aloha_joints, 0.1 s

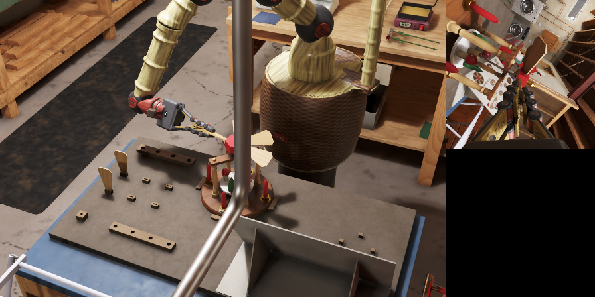R joints 31 47 22 84 58 103 79, 538 -36 228, -7 100 -2, -53 -2 85, 2. Torso joints 290. Base. Camera 1538 907 1245, -59 -52 -62, -65 76 -3
[0.538, 0.824, 0.392, 1.471, 1.005, 1.801, 1.382, 0.01, 0.290, 0.000, 0.000, 0.000]

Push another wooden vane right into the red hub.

[0.534, 0.820, 0.394, 1.477, 1.009, 1.798, 1.389, 0.00, 0.290, 0.000, 0.000, 0.000]
